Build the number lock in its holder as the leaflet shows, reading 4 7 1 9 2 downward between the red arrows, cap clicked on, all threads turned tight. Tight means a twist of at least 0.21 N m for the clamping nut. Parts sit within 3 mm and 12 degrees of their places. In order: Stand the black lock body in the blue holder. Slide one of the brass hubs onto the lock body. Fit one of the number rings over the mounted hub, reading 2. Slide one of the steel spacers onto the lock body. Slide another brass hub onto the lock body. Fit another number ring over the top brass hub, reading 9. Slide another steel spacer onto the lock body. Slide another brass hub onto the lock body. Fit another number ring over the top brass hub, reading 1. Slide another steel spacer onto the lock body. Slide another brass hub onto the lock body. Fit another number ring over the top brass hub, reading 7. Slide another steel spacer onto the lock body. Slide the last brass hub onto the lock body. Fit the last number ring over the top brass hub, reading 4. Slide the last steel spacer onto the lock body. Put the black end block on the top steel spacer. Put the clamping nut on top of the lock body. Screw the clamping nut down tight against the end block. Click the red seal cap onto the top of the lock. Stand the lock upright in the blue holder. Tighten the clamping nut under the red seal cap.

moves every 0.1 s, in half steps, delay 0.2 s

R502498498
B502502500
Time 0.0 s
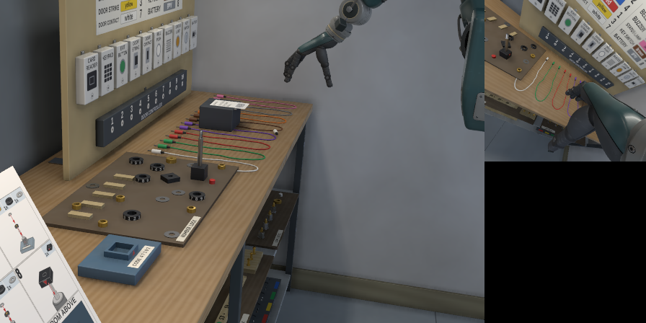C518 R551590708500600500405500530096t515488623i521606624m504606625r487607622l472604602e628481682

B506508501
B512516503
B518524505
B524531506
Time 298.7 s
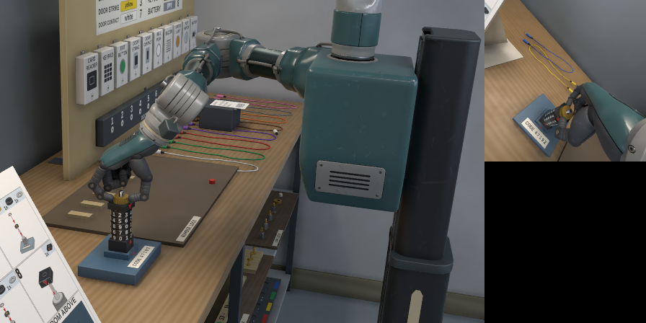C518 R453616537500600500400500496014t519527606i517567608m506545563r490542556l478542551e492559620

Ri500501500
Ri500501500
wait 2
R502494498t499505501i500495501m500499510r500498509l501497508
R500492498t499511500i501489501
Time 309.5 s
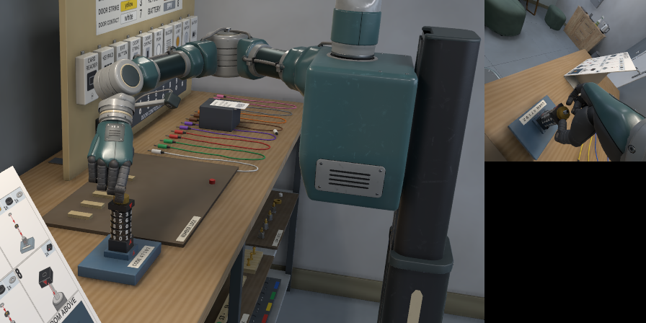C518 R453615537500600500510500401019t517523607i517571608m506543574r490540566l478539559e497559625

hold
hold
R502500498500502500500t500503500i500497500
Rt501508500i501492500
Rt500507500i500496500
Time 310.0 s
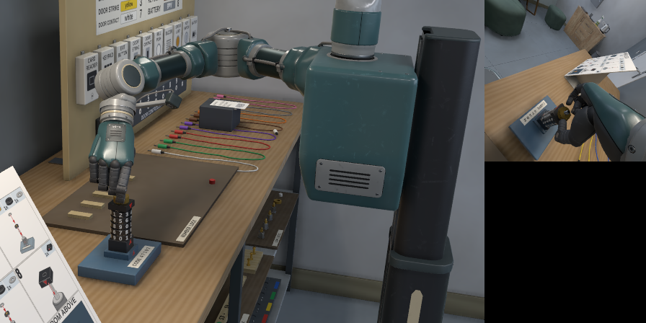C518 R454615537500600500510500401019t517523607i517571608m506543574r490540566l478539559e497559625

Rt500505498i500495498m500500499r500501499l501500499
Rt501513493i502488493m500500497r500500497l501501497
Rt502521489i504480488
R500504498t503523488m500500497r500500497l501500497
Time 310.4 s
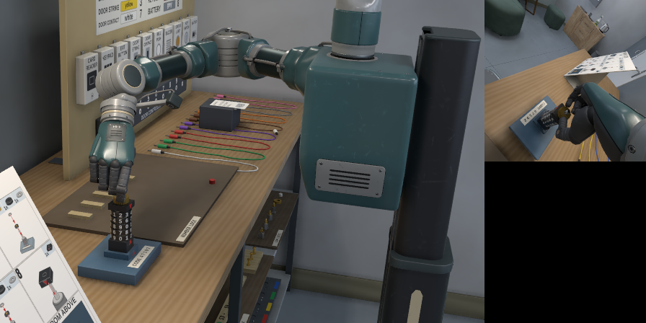C518 R454615537500600499509499400012t517528607i517566608m506543574r490540566l478539559e497559625

R502508498502502500500t503524487i504478487m500500497r500500497l500500498
R502508496502512500500t503524487m500500497r500500497l500500498
R502508496500522500500m500500497r500500497l500501498
R500508498500528500500m500500497r500501497l501501498
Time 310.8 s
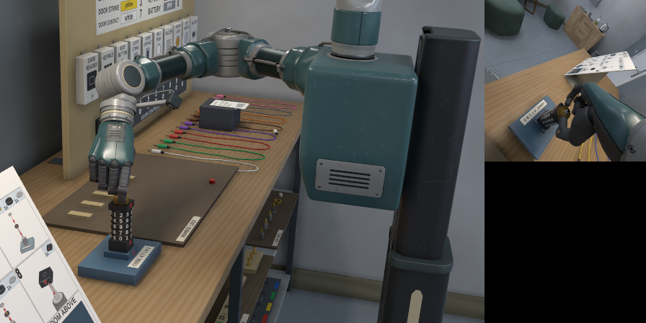C518 R454615537500600500509500400011t517528607i519566607m506543570r490540562l479540556e497559625

R500508498500530498500
R500508498500530498500t505525487m500500497r500501498l500501498
R500508498498530500500e514490510
R502508498498530500500e514486510
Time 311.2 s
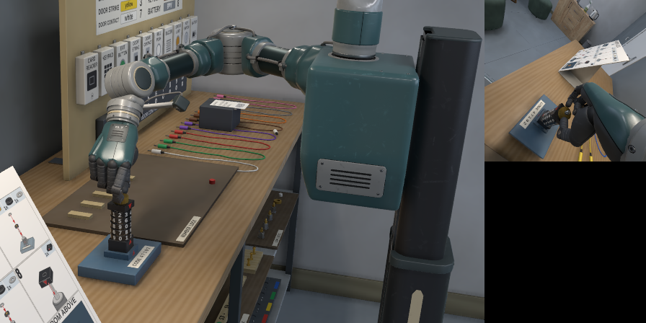C518 R454615537499600500491500400012t515528607i518566607m506543566r490541559l479541553e499558627

R502508498500528498500m500501499r500501499l500501499
R500506498500518498500
R500506498
Rt508525487i504478488m500501499r499501499
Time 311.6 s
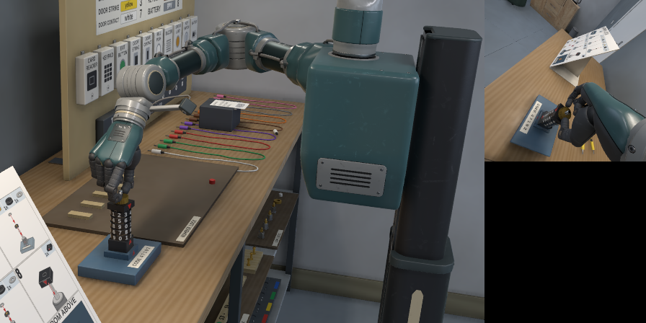C518 R454615537499600500471500404011t513528606i518566607m506544564r490541557l478542551e502554629

hold
R502506498500502500500
R502508498500510500500
R502508498502516500500t508525486
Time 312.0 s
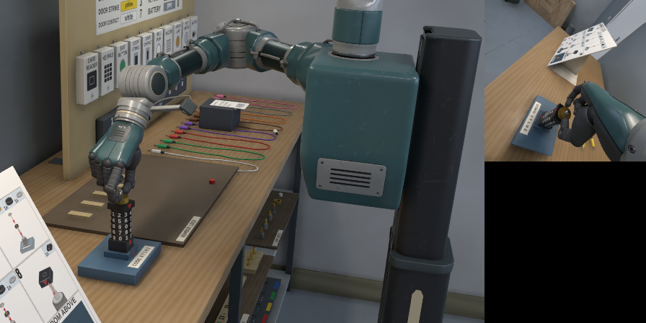C518 R453615537500600500468500405012t514528607i519566607m506545562r490542556l478542551e502554629

R502508498502522498500
R500508498500524498500
R500508498500528498500
R502508498500528500500
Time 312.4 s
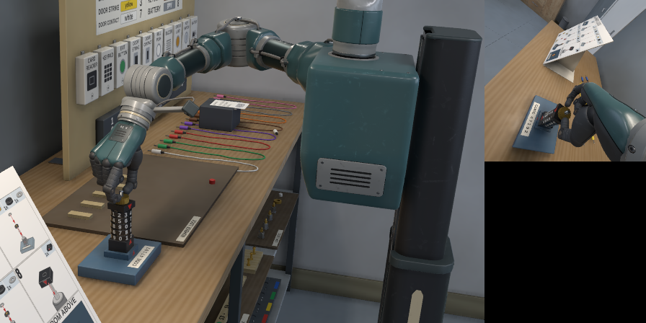C518 R453615537500600500456500410012t513528606i519566607m506545562r490542556l478542551e502553629

R502508498500518500500
Rt510525486
hold
hold
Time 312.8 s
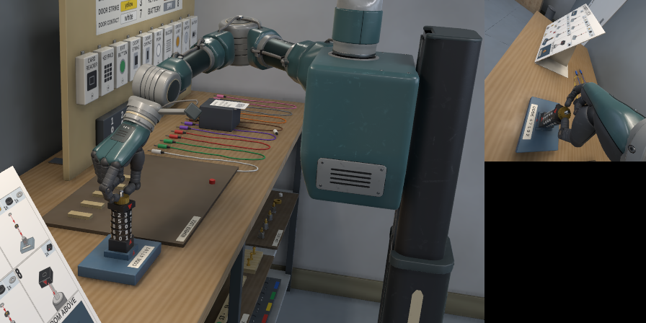C518 R453615537499600500445499416012t514528606i519566607m506545562r490542556l478542551e503553630

R502508498500510498500
R502508498500518498500
R502508498500524498500
R502508498502524498500
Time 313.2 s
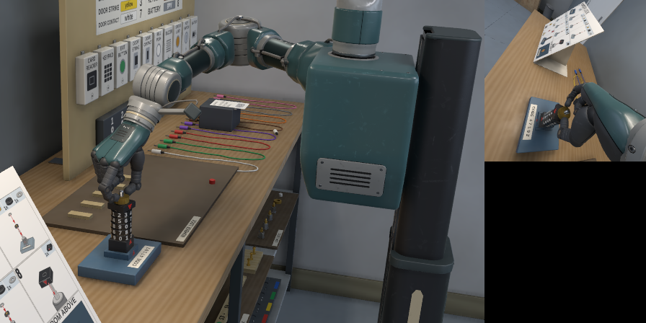C518 R453615537499600500442499418012t515528606i519566607m506545562r490542556l478542551e503553630

R502508496502516498500
hold
R504508498
R504508498500502500500
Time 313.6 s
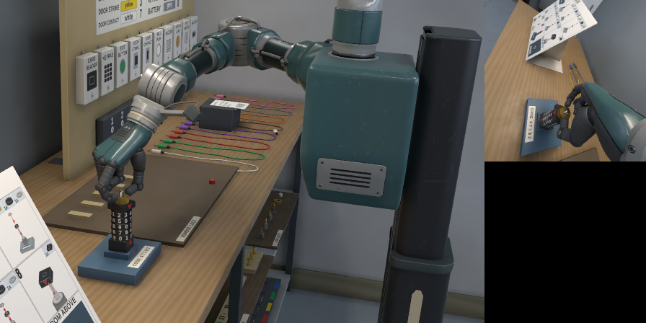C518 R453615537500600500433500426012t515528606i519566607m506545562r490542556l478542551e503553629

hold
hold
Rt508520490i502483491
Rt503507498i500494498
Rt499499500i499500500
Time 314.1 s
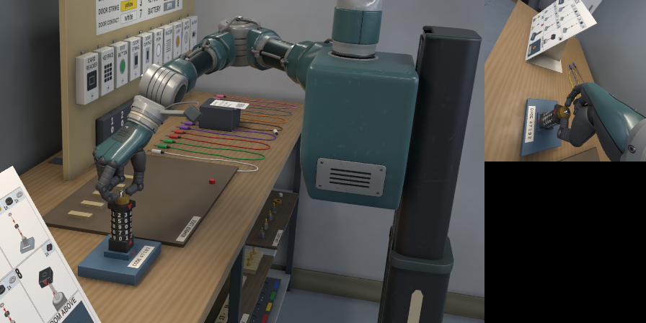C518 R453615537499600500433499426012t515528606i519566608m506545562r490542556l478542551e503553630

Rt499498500i499501500
Rt500497500i499502500
Rt500497500i499503500
Rt500496500i500504500
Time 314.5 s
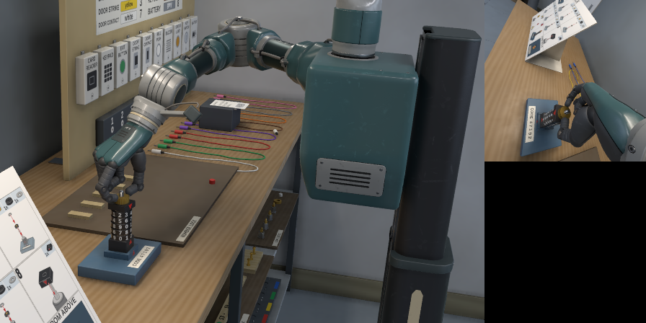C518 R453615537500600500432500426013t514528606i520566607m506545562r490542556l478542551e503553630

Ri500503500m500500501r500500501l500499501
Rt501498500i499502500m500499505r500500503l500498503
Rt502500500i498501500m500498507r500499503l501498505
Ri498500500m500498508r500498506l500499503
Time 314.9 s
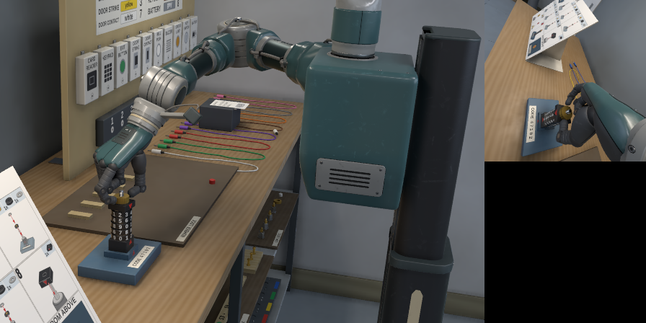C518 R453616537500600500432500427020t514523606i519570608m506545563r490542556l478542551e503553630

Rm500500506l501498503
Rm500501504r500500504l501498503
Rt501502500i500497500m500501503r500500504l501499504
R500496496t501508500i501492500
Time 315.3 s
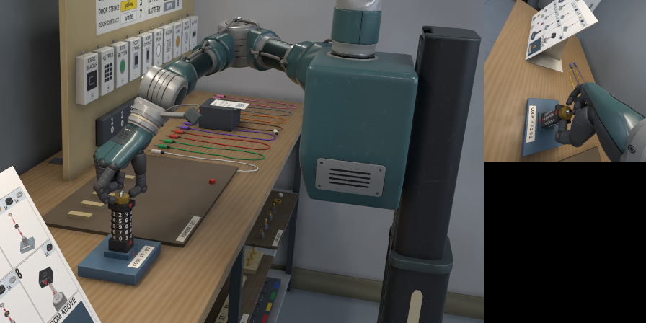C518 R453616537500600500432500427019t516523606i517571608m506543572r490540563l478539556e503553630

R500492496i501496500
Rt501506499i501495498m500500499r500500499l500501499
Rt501512495i502489494m500500497r500500497l501500498
R500498498t502519490i504482489l501500497
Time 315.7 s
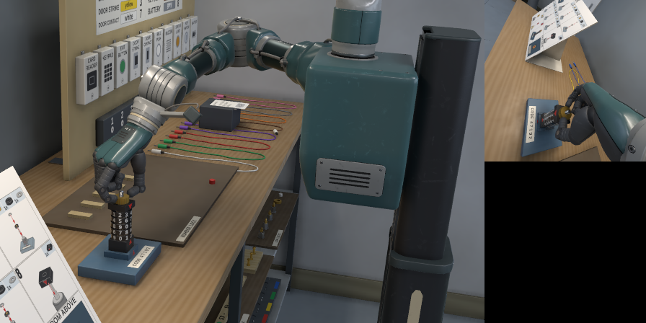C518 R453615537500600500432500427013t517527607i518566608m506544574r490540566l479539560e503553629

R500498498500502500500t502518491i503483491m500500497r500500497l501501497
R502504496t501515493i500485493m500500497r500500497l501501497e500494500
R502508496500502500500t502516492i497484492m500500497r500500497e500498500
R500508498502512500500t504519490i501482491m500500497r500500497l500500498
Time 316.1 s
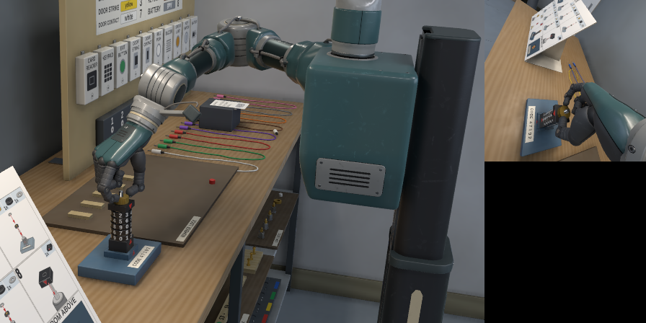C518 R453615537500600500431500427011t516529607i522566607m506544571r490540563l479539556e503553629

R500508500502522498500t505522489i501481490m500500497l500500498
R500508498500528498500t505524487i501479488m500500497r500501497l500500498
R502508498500530498500m500500497l500501498
R502508500502530498500m500500497r500501498
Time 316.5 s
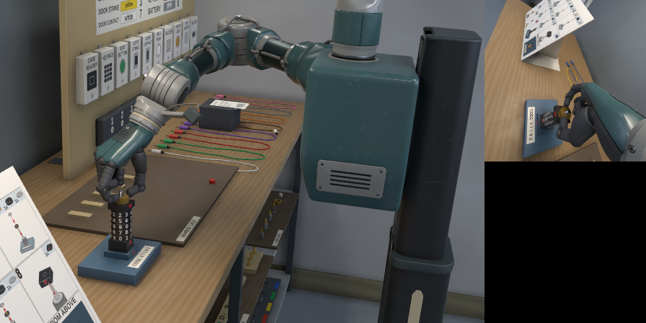C518 R453615537500600500426500432011t516528607i523565607m506544567r490540560l479540554e502553629

R500510502502530500500t508525486m500501498r500501498l500501499
R500510502502532500500
R500510502500530498500
R500510502500520498500t510525486m500500499r500502499l500501499
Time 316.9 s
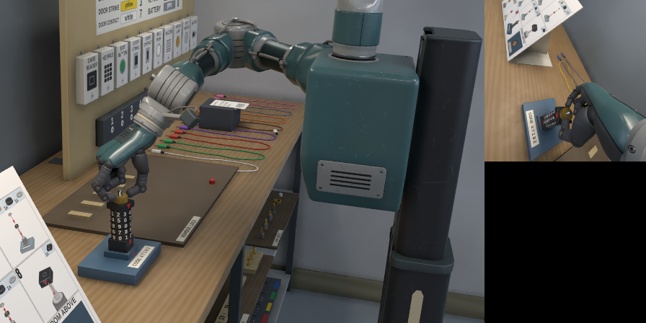C518 R453615536499600500414500448012t512528607i518566608m506544564r490541557l478541552e500554627

hold
hold
hold
R500510504502508498500t506513494i502488495
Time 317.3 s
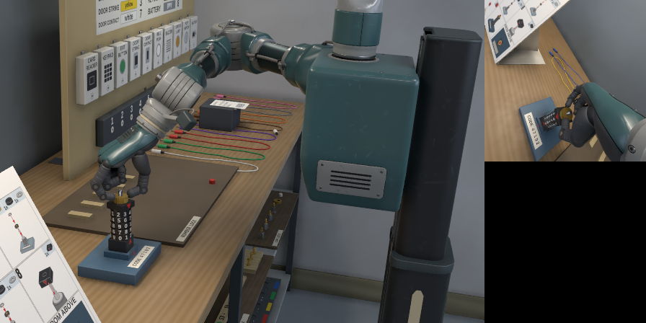C518 R453615536499600500408499460012t512528607i518566608m506545562r490543556l478542550e498555626

R500510504502512498500t500501500i500499500
R500510502502514498500t500499500i500501500
R502506500500516500500t500498500i499502500
R502500500500518500500t499497500i499502500
R502496498500520500500t499497500i499503500
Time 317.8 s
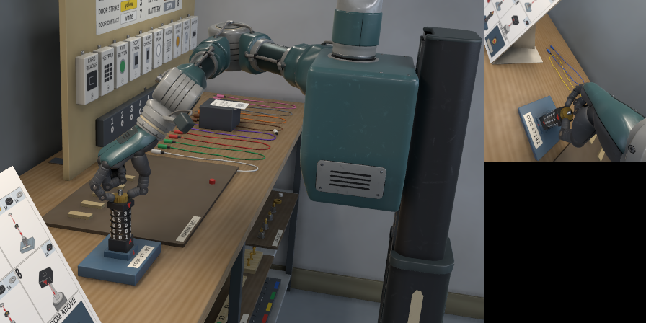C518 R453616537500600501406500465013t512528607i518566608m506545562r490543556l478542550e497555625

R502496496500520500500t499496500i500503500
R502498496500518500500t503498500i500502500m500499505r500500503l501498503e488496488
R502500498502516500500t504499500m500499506r500499504l501498505
R500500498502512500500t504500500m500500506r500497507l500499504
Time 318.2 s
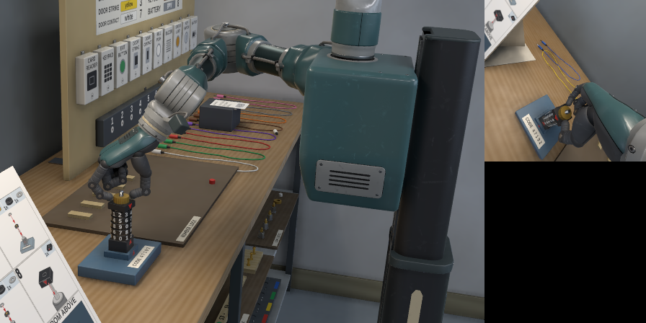C518 R453615537500600500402500478018t511524607i517570608m506545562r490543556l478542550e495556624

Rm500500506r500498504l500499506
Rt502500500m500500506
Ri499501500r500500502l501499503
Rm500500502
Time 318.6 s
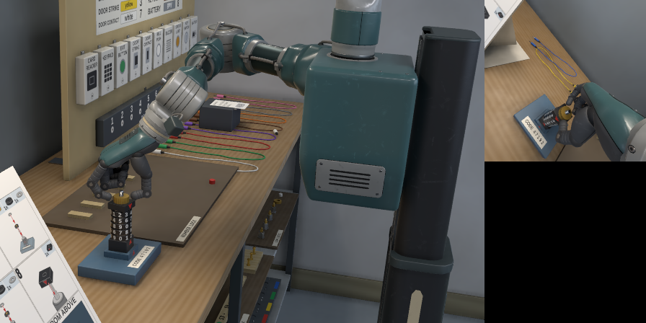C518 R453615537500600501401500487019t515523607i517570608m506544570r490541562l478540556e493556622

Rt501503500i500498500r500499503l500500501
Rt501504499i501496499
R502498498t500502500i500498500
Rt500502499i500497499l500500499
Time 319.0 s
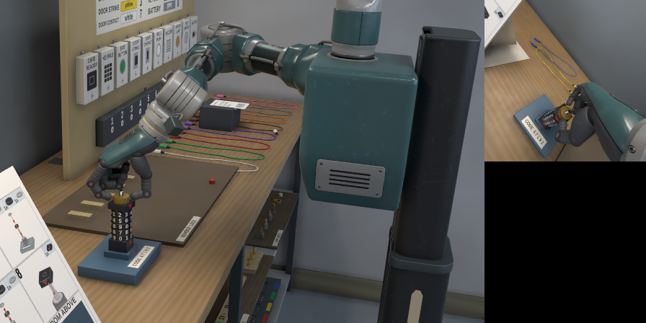C518 R453615537500600501401500487018t517524607i517570608m506544574r490540565l479539559e493556622

R502494498t500506498i501494498m500500497r500500498l501500497
R502478498500498500500t500499500i500501500m500500501r499500500l501500500
R502462502500494500500m500500501
R509462524500482500500i499503501
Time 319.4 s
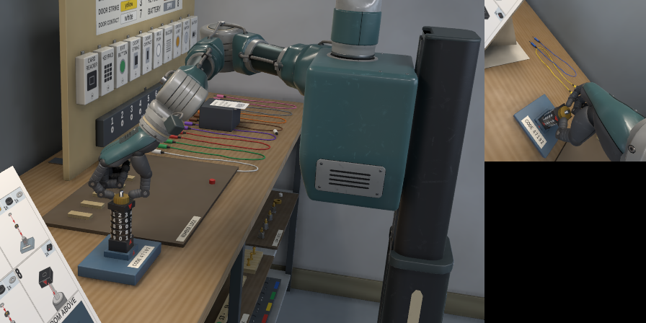C518 R453614537500600501401500486012t517527606i518566607m506544573r490540565l479539558e494555622

R520476553500472500500i500501501r500500501
R529494579498466502500e613498584
R533506593498464502500
R533514599500462502500
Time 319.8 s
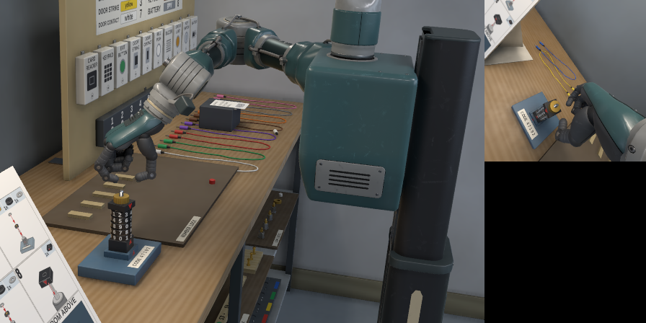C518 R455608545500600501404500472016t517525606i517569608m506544574r490540566l479539559e502552629

R533516599500462502500
R531516601500464502500
R531516601500464502500
R531516601502464502500
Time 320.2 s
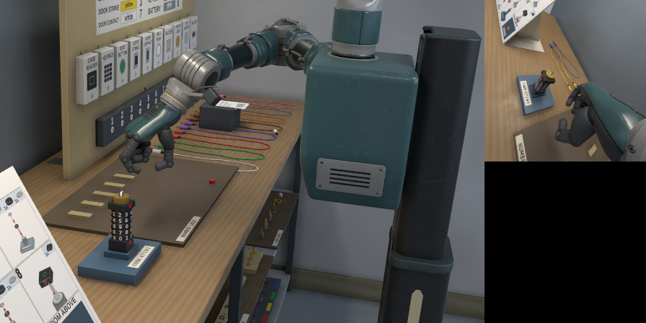C518 R462612566500600500415500447016t517525606i517569608m506544574r490540566l479539560e529554643

R533518601502464502500
R533522601502464502500
R533524599502462502500
R531528595504462502500
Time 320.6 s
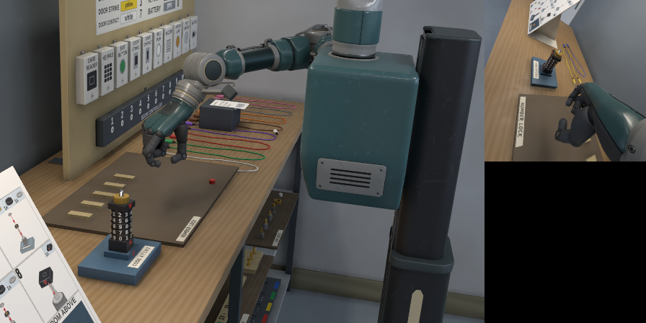C518 R470616587500600500431500427016t517525606i517569608m506544574r490540566l479539560e553557647

R531530593504462502500
R531534593502464500500
R531536593502464500500
R529538589504464500500
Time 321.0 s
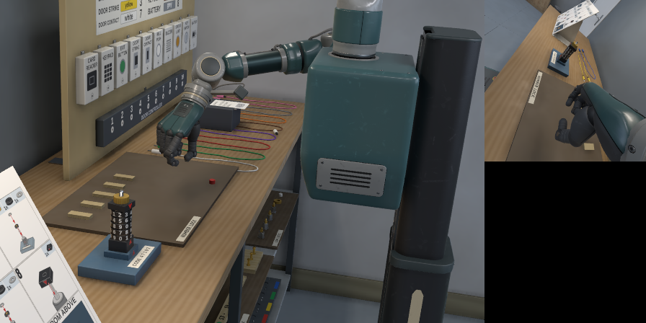C518 R477622610499600500456499410016t517525606i517569608m506544574r490540566l479539560e564558646

R529540587504464500500
R529542585504466500500
R529546583502466500500
R529544581502466500500
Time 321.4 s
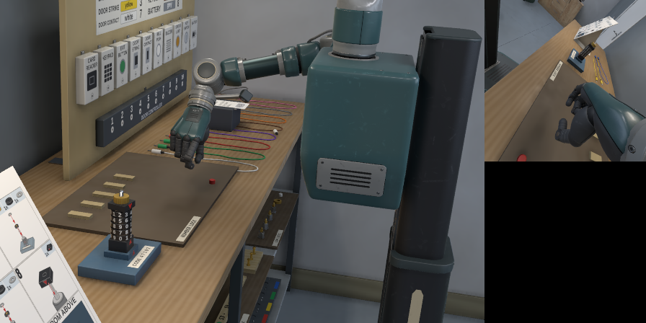C518 R484631629499600500480500402016t517525606i517569608m506544574r490540566l479539560e562559646

R526542575504468500500e464502503
R520532559504474500500
R513520540502482500500
R509512518502492500500
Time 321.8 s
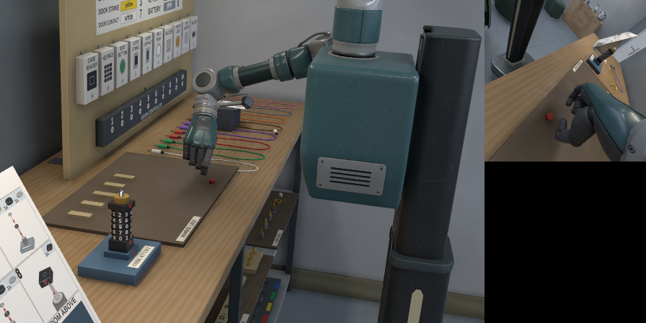C518 R489639643499600500500500400016t517525606i517569608m506544574r490540566l479539560e558560647

hold
R502498498
hold
hold
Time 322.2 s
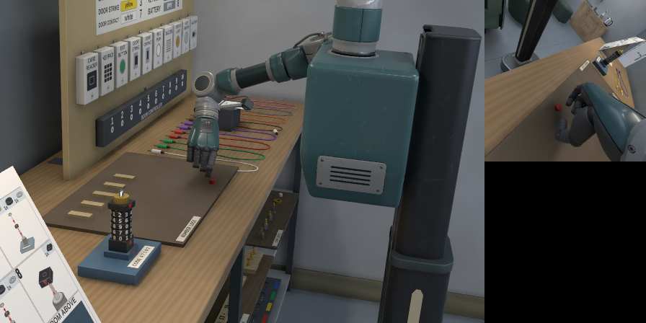C518 R490641647499600500505500400016t517525606i517569608m506544574r490540566l479539560e555560647

hold
hold
R500498496
hold
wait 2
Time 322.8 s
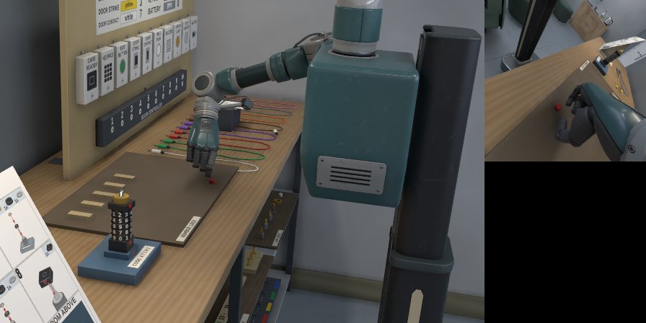C518 R490641647499600500505500400016t517525606i517569608m506544574r490540566l479539560e555560647

R508506488e508514500
R517514481
R517522483
R510522488
hold
